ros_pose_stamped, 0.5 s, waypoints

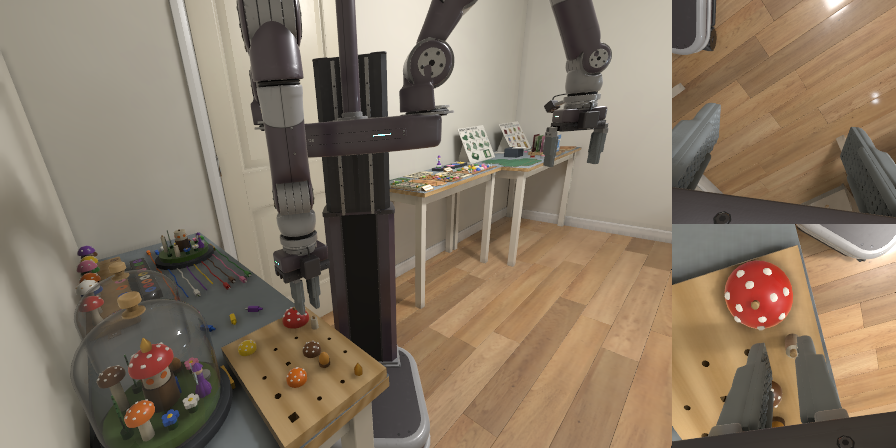R 363 -102 855, 0 0 -100, -60 80 0, 22. L 68 547 1057, 0 0 -100, 0 100 0, 94. Base. Camera 879 25 1199, -94 -10 -32, -8 99 -8
right_pose: {position: {x: 0.3627, y: -0.1018, z: 0.8552}, orientation: {x: 0.317, y: -0.948, z: 0.002, w: 0.000}}
right_gripper: {position: 0.0220}
left_pose: {position: {x: 0.0682, y: 0.5473, z: 1.0567}, orientation: {x: 0.000, y: -1.000, z: 0.001, w: 0.001}}
left_gripper: {position: 0.0940}
base: {forward: 0.0000, left: 0.0000, turn_left: 0.000}

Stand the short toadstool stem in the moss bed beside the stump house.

right_pose: {position: {x: 0.3690, y: -0.0896, z: 0.8487}, orientation: {x: 0.318, y: -0.948, z: -0.001, w: -0.002}}
left_pose: {position: {x: 0.0682, y: 0.5469, z: 1.0568}, orientation: {x: 0.000, y: -1.000, z: 0.000, w: 0.000}}
base: {forward: 0.0000, left: 0.0002, turn_left: 0.000}
